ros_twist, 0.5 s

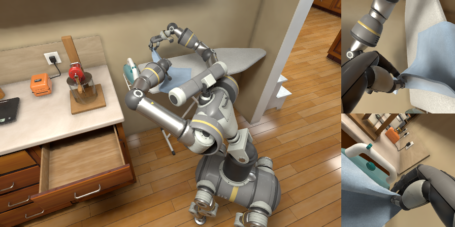R 797 -433 1054, 28 3 -96, 79 56 25, 2, tips 12 33 104, 19 47 106, 3 47 106, -11 41 102, -23 42 92. L 629 -249 1042, 56 -31 -77, 25 95 -20, 0, tips 11 -36 105, 13 -50 105, 6 -38 52, -9 -36 47, -18 -35 42. Camera 137 764 1768, 28 -65 -71, -92 -40 0

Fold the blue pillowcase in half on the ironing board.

right_twist: {linear: {x: 0.000, y: 0.000, z: 0.000}, angular: {x: 0.00, y: 0.00, z: 0.00}}
right_gripper: {position: 0.000}
right_thumb: {thumb_x: 0.000, thumb_y: 0.000, thumb_z: 0.000}
right_index: {index_x: 0.000, index_y: 0.000, index_z: 0.000}
right_middle: {middle_x: 0.000, middle_y: 0.000, middle_z: 0.000}
right_ring: {ring_x: 0.000, ring_y: 0.000, ring_z: 0.000}
right_little: {little_x: 0.000, little_y: 0.000, little_z: 0.000}
left_twist: {linear: {x: 0.000, y: 0.000, z: 0.000}, angular: {x: 0.00, y: 0.00, z: 0.00}}
left_gripper: {position: 0.000}
left_thumb: {thumb_x: 0.000, thumb_y: 0.000, thumb_z: 0.000}
left_index: {index_x: 0.000, index_y: 0.000, index_z: 0.000}
left_middle: {middle_x: 0.000, middle_y: 0.000, middle_z: 0.000}
left_ring: {ring_x: 0.000, ring_y: 0.000, ring_z: 0.000}
left_little: {little_x: 0.000, little_y: 0.000, little_z: 0.000}
